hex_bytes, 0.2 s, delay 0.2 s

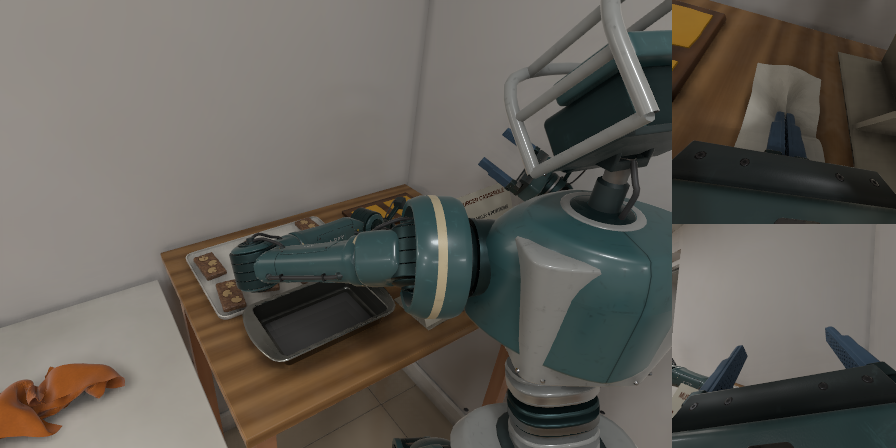R 358 357 889, -77 -46 45, 61 -28 75, 110. L 216 659 930, 65 64 40, 52 1 -85, 2. Base. Camera 678, 1 53 85, 100 -2 0

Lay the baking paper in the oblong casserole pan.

8008008008008008000008E180D6A3800800800F99800800800
